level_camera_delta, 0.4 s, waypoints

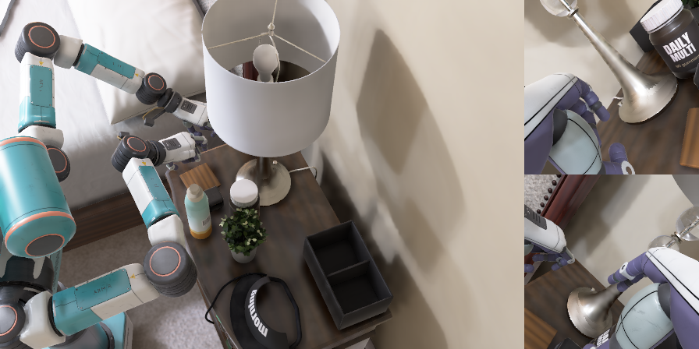R -183 1403 906, 23 96 15, 79 -27 55, 77, tips 15 2 122, 24 93 122, 6 94 123, -9 31 78, -18 32 70. L -146 1529 1056, 35 93 -11, -88 37 29, 14, tips 18 -24 104, 17 -71 105, 6 -36 87, -9 -32 78, -18 -32 70. Camera 1630, 1 86 52, 100 -1 0

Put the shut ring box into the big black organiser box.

R542640492469525485499t500500499i500500500m500500500r500500500l500500501 L500500500500500500499t500501500i500500500m500501500r500500499l500500500
